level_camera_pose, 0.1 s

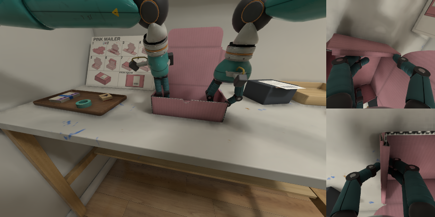R 190 162 326, 2 99 14, -98 -1 20, 3, tips 0 -6 143, 12 14 145, -12 14 145. L -1 125 393, 10 86 50, -9 -49 87, 53, tips 0 37 145, 12 -33 146, -12 -34 147. Base. Head 12 28. Camera 988, 0 47 88, 100 0 0
R548541331502599514402499520003t500500500i500500500m500500500 L500531348510586550491451587053t500500500i500500500m500500500 B500500500 E500500

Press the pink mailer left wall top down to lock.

R548541332502599514402499520000t500521488i500476487m500482491 L500533348508587549486453587051t500497501
